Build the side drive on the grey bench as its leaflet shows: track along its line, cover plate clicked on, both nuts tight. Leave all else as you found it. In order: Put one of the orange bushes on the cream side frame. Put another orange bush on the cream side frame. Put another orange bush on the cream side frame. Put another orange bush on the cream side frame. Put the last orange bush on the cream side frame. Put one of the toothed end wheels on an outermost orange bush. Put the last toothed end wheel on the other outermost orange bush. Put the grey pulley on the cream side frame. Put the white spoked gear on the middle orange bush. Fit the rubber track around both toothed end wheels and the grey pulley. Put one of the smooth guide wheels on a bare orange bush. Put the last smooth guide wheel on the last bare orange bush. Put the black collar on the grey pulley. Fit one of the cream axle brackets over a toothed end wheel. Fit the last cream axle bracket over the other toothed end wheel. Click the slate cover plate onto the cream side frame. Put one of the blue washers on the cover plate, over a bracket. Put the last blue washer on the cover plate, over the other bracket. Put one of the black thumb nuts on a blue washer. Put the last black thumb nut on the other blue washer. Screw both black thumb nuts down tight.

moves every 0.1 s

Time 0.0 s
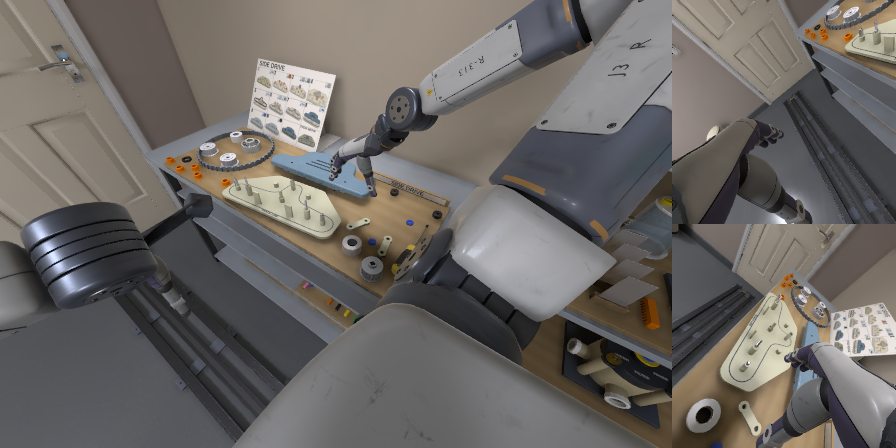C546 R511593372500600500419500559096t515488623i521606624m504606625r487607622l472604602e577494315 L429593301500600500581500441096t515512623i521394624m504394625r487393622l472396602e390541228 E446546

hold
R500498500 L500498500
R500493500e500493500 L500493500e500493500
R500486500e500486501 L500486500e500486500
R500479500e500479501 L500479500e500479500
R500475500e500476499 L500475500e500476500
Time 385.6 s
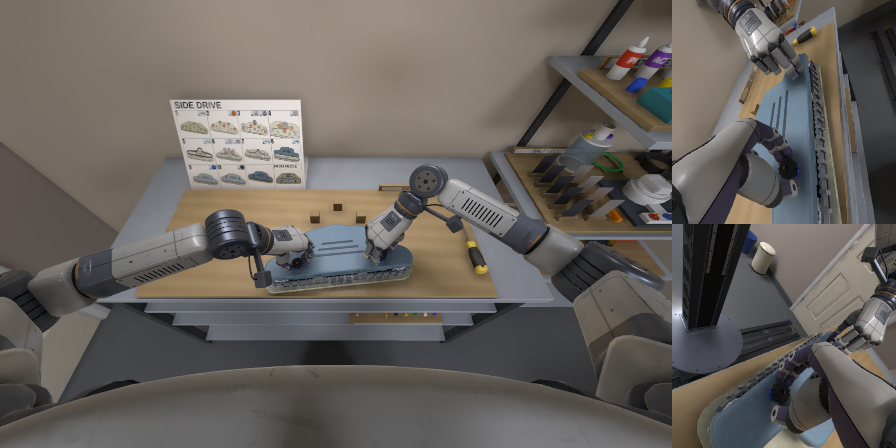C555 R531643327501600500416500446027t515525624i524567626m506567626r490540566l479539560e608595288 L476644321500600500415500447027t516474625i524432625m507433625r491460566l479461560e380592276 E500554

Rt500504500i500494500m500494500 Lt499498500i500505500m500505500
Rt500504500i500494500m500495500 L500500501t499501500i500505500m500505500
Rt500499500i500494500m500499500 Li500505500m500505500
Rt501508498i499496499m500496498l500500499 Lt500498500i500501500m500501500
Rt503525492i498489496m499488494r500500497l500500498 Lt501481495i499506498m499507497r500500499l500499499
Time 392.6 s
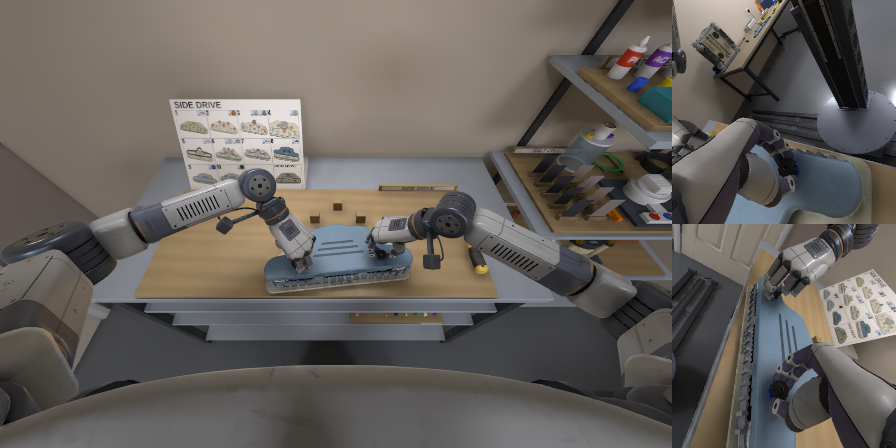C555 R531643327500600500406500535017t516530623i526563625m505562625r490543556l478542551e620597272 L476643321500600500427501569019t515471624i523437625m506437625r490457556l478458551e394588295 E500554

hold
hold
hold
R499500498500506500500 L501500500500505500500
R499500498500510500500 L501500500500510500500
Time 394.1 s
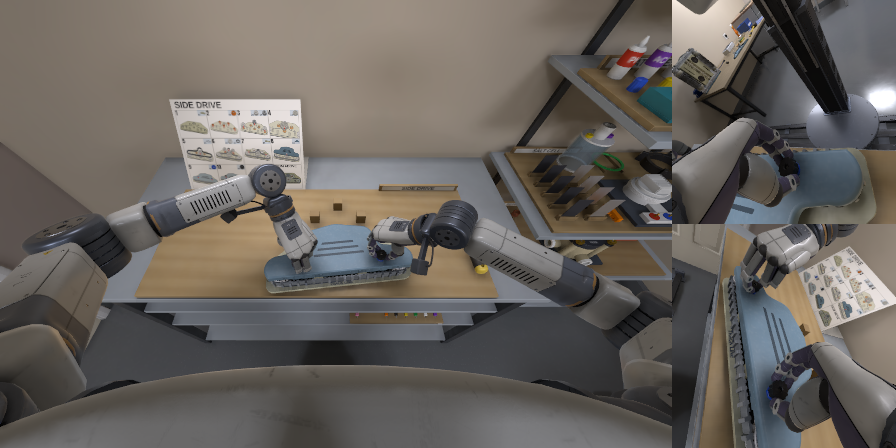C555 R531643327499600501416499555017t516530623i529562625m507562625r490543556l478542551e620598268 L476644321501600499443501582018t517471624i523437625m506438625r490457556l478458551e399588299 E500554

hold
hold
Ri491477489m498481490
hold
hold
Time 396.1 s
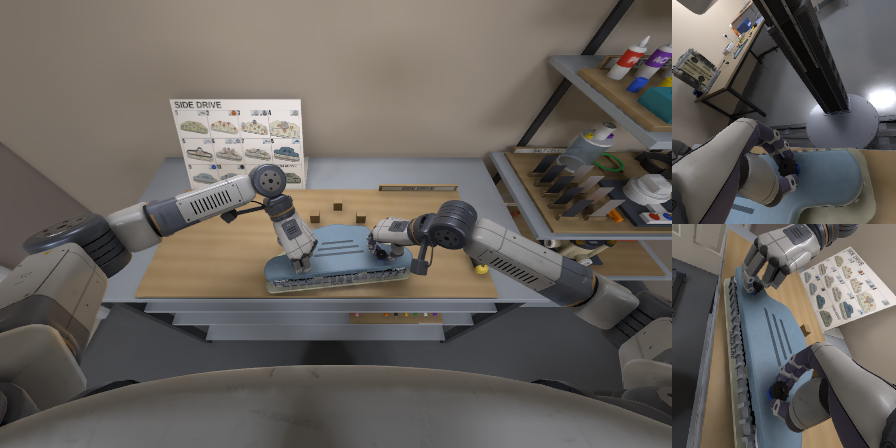C555 R531643327499600501416499554019t515529624i520564625m505562624r490543556l478542551e620598269 L476644321501600499443501582019t516471624i523437625m506438625r490457556l478458551e399588299 E500554

Ri499475489
Ri502476491m500484493
Ri498474489
Rt511539480i491473487
hold
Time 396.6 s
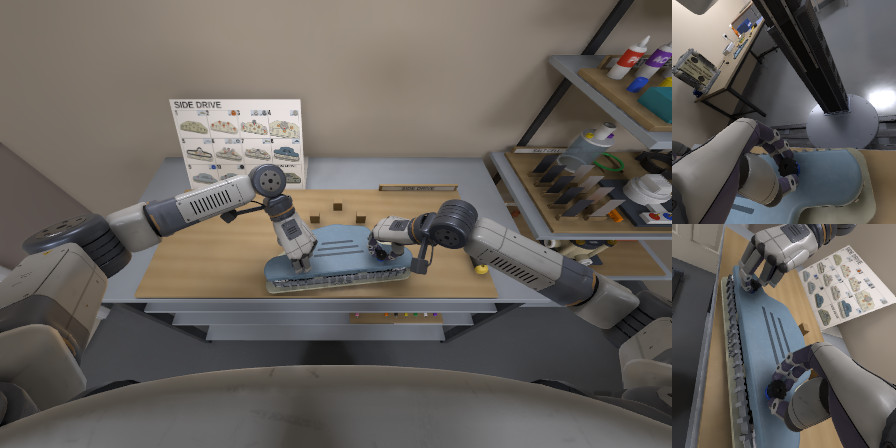C555 R531643328499600501416499555017t518529624i528563625m506560625r490543556l478542551e620598268 L476644321501600499443501582019t516471624i523437625m506438625r490457556l478458551e399588298 E500554

R500500499500500500500
Ri495473488
hold
hold
R500500500500500500500
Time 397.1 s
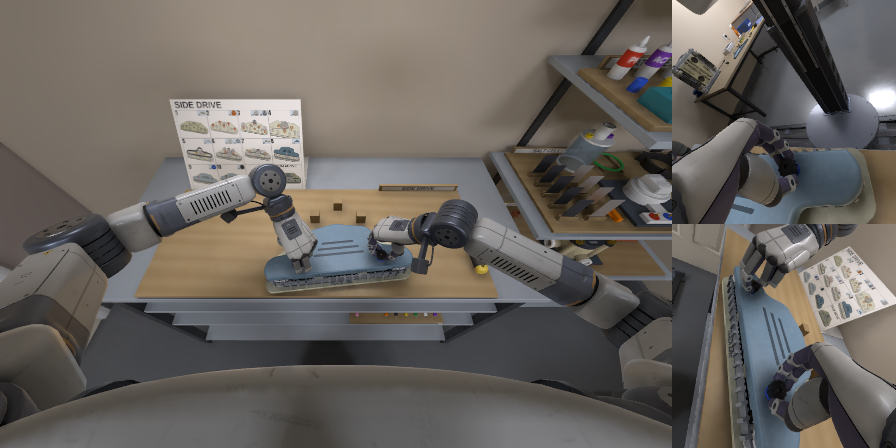C555 R531643328499600501416499554018t518529624i525564625m506560625r490543556l478542551e620598269 L476644321501600499443501582019t516471624i523437625m506438625r490457556l478458551e399588299 E500554

hold
hold
Rt510539480m499487493
Rt508533486i495478491m499489495 Lt496467486i498518493m500515493
Rt503513496i498491497m500496498 Lt496487496i499507498m500506498
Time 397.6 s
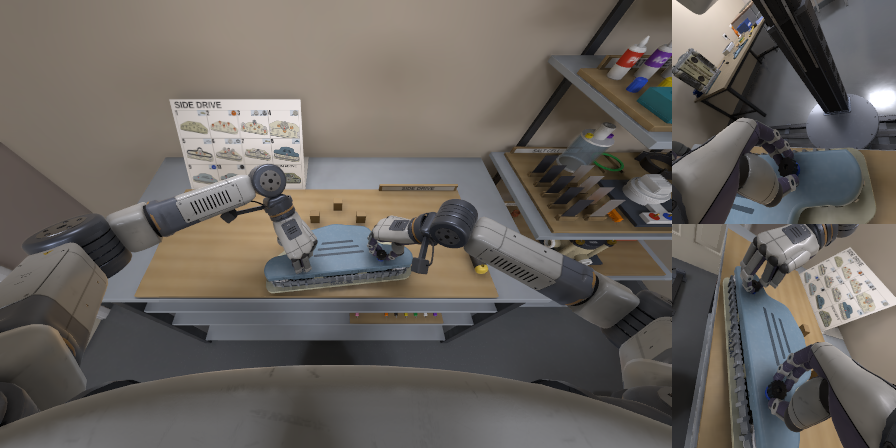C555 R531643328499600501416499554018t517529624i525564625m506560625r490543556l478542551e620598269 L476644321501600499443501582019t516471624i524437625m506438625r490457556l478458551e399588299 E500554

Rt500499500i500501500m500501500 Lt500501500i500499500m500499500
Rt501497500i500503500m500503500 Lt499503500i499497500m500497500
Rt501496500i500505500m500504500 Lt499504500i499495500m500495500
Rt500486500i500515500m500517500r500499502l500499503 L500500500500501500500t497514500i500485500m500484500r500500503l500501501
Rt499484500i499517499m500520500r500498506 Lt498517500i500481500m501480500r500503506l501502505
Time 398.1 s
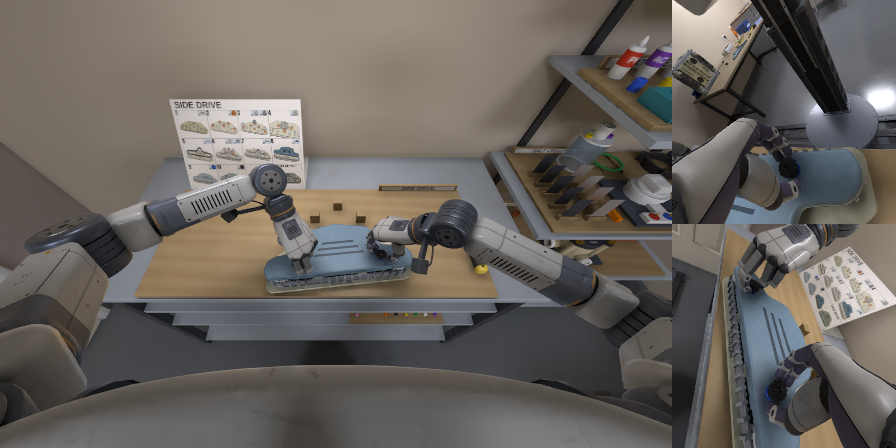C555 R531643328499600501416499554040t517519624i526575626m506572625r490542557l478541553e620598269 L476643321501600499444501583040t516481625i523425626m506426625r490457557l478459551e399588299 E500554

Rt498488500i498511499m500515500r500498504l501497504 Lt499512500i500488500m501487500r500501504l501501503
Rt499496500i498503500m500506500r500497504l501499505 Lt500504500i500497500r500502506l501501505
Rt499500500r500498504 Lm500501500r500501505l501501504
Lm500501500r500502503
Rl500500502 Lr500500502l500501502
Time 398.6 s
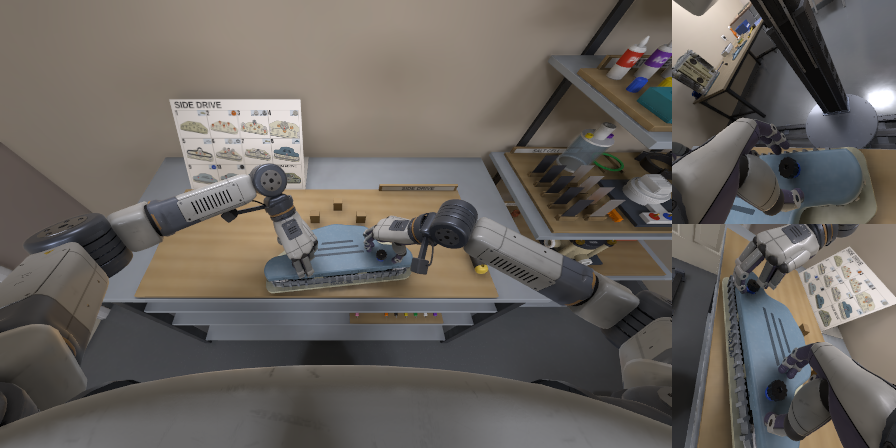C555 R531643328499600501416499554055t515512624i524582626m506582625r490539564l479540558e620598269 L476643321501600499444501583055t515488624i524418626m506418625r490460565l479461558e399588299 E500554

Rr500501502 Ll500500502
hold
R500499500 L500499500
R499494499499501500500 L500491500
R499488497499502500500 L499481500
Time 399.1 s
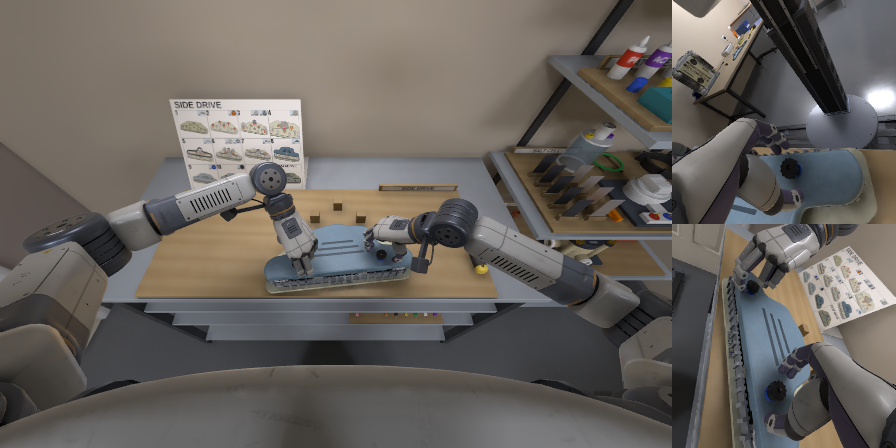C555 R531642328499600500417499555055t515512624i524582626m506582625r490540566l478539560e620598269 L476641321501600499444501583055t515488625i524418626m506418625r490460566l479461560e399588299 E500554

R500479497 L495469500500497500500
R502472498500502500500 L489462499500492500500
R509469498500505500500 L481467499500487500500
R516471497500509500500 L475479498500483500500
R523478495500512500500 L472489498499481500500
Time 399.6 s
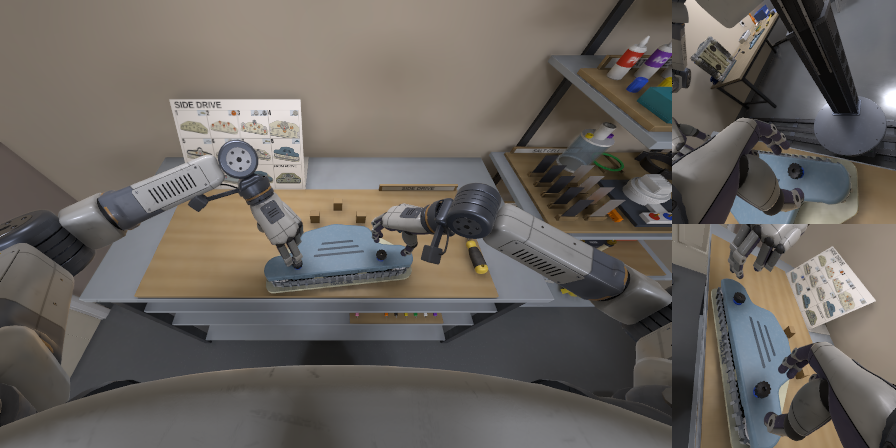C555 R536629326499600501422499563055t515512624i524582626m506582625r490540566l478539560e624593269 L468627321501600500429501571055t515488625i524418626m506418625r490460566l479461560e390581295 E500554

R526486494500514500500 L471493499499479500500
R528492494499515500500 L471495499500479500500e470487471
R528494494499515500500 L471495499500480501500
R528494494499515499500 L471495499500480500500
R528495494500515499500 L472495499500480500500
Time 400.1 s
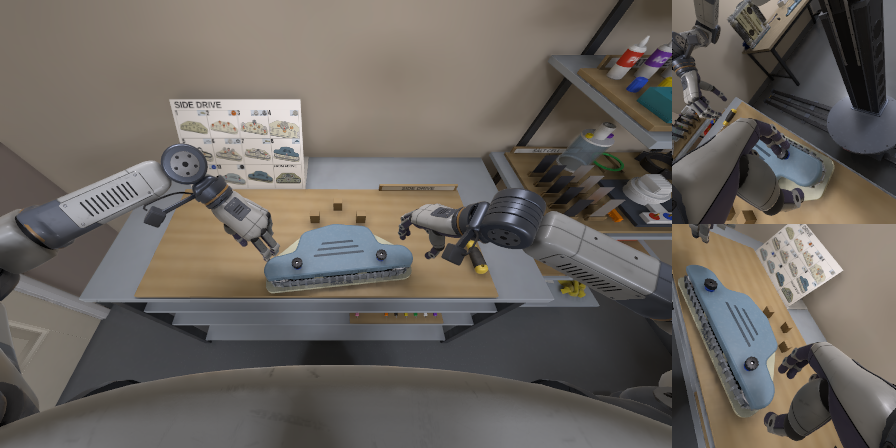C555 R549624323500600500441500581055t515512624i524582626m506582625r490540566l478539560e632584259 L453624321501600500409501542055t515488625i524418626m506418625r490460566l479461560e375576280 E500554

R528494495500515500500 L471495499500480500500
R528495494500515500500 L471495499500480500500
R528494494499515500500 L471495499500480500500
R528494494499515499500 L471495499500480500500
R527494495500514499500 L471495499500480501500
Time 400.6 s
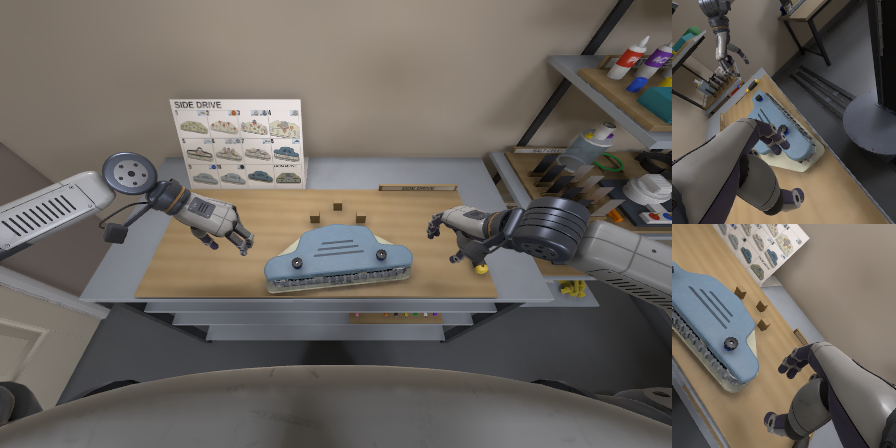C555 R563621320500600500464500593055t515512624i524582626m506582625r490540566l478539560e639571249 L439622320501600500400501508055t515488625i524418626m506418625r490460566l479461560e365568264 E500554

R527495494500514499500 L471495499500480501500
R525495494500513500500 L473495499500481500500
R522496496500512500500 L475495499500483500500
R516497497499509500500 L480497499500486500500
R510498498499506500500 L486498500500490500500
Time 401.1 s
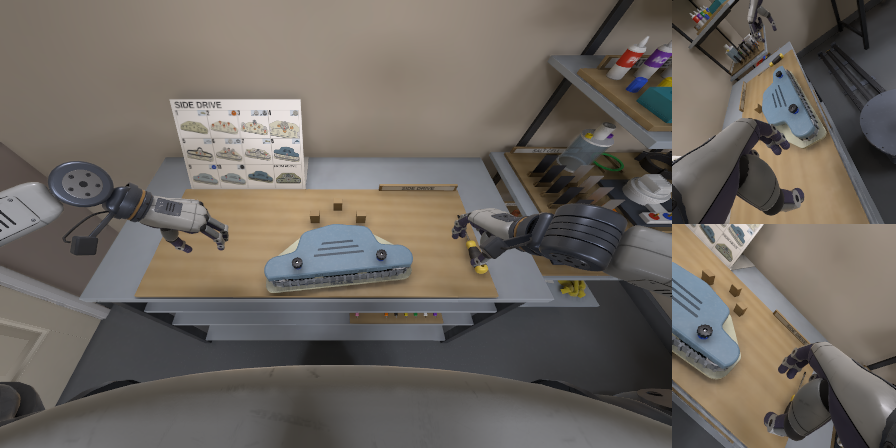C555 R574619318500600499483501598055t515512624i524582626m506582625r490540566l478539560e642556242 L427619320500600500402500479055t515488625i524418626m506418625r490460566l479461560e361559250 E500554

R506499499 L493499501
hold
L500500500
hold
hold
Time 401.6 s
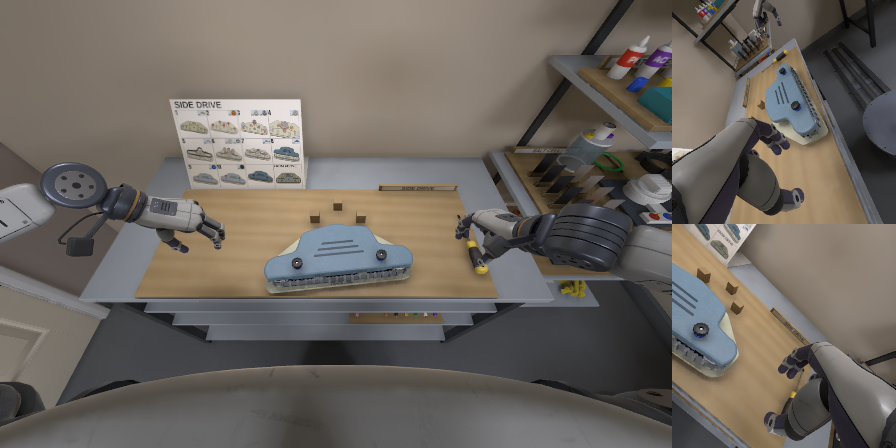C555 R575619318500600499484501599055t515512624i524582626m506582625r490540566l478539560e642554241 L425619320500600500403500476055t515488625i524418626m506418625r490460566l479461560e360558248 E500554

hold
hold
hold
hold
hold
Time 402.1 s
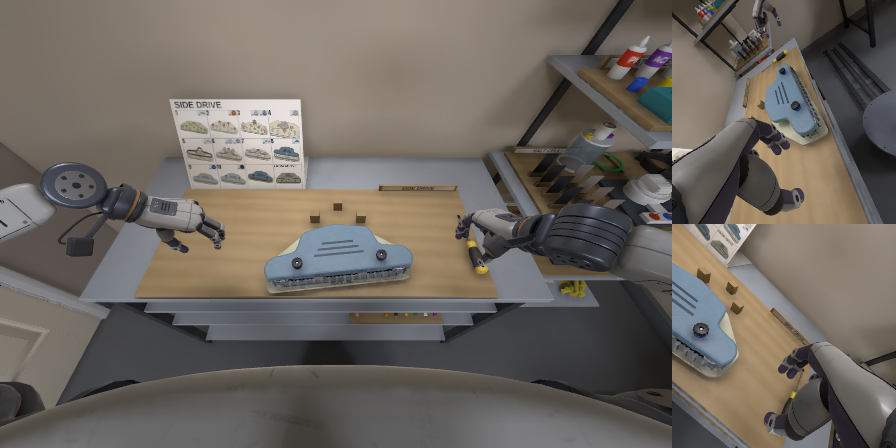C555 R575619318500600499484501599055t515512624i524582626m506582625r490540566l478539560e642554241 L425619320500600500403500476055t515488625i524418626m506418625r490460566l479461560e360558248 E500554

hold
hold
hold
hold
hold
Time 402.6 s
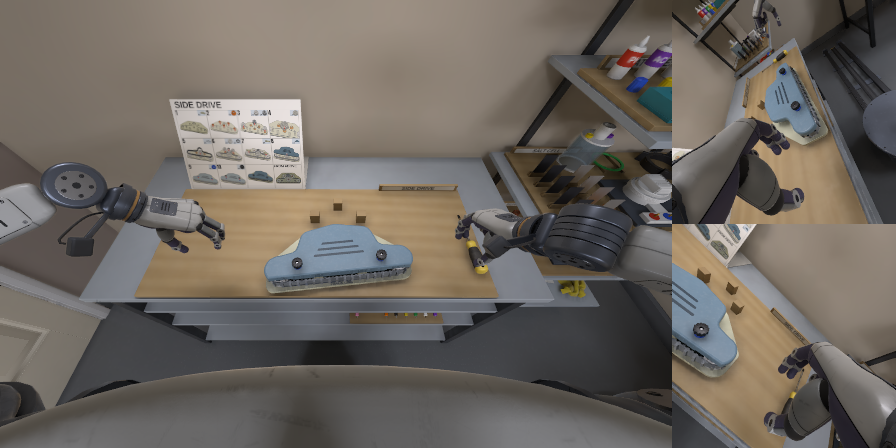C555 R575619318500600499484501599055t515512624i524582626m506582625r490540566l478539560e642554241 L425619320500600500403500476055t515488625i524418626m506418625r490460566l479461560e360558248 E500554

hold
hold
hold
hold
hold
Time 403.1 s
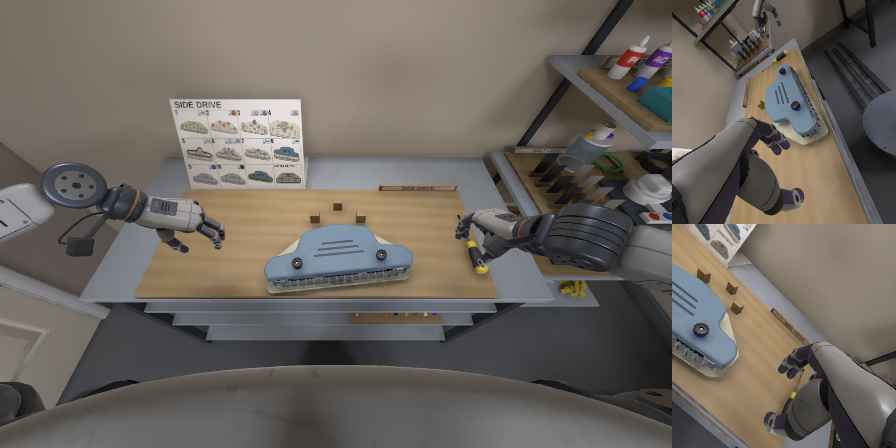C555 R575619318500600499484501599055t515512624i524582626m506582625r490540566l478539560e642554241 L425619320500600500403500476055t515488625i524418626m506418625r490460566l479461560e360558248 E500554

hold
hold
hold
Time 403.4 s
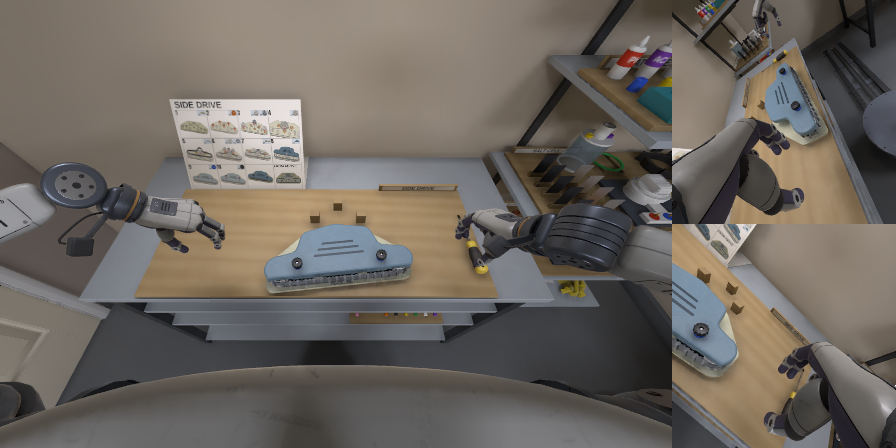C555 R575619318500600499484501599055t515512624i524582626m506582625r490540566l478539560e642554241 L425619320500600500403500476055t515488625i524418626m506418625r490460566l479461560e360558248 E500554

hold
hold
hold
hold
hold
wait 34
done
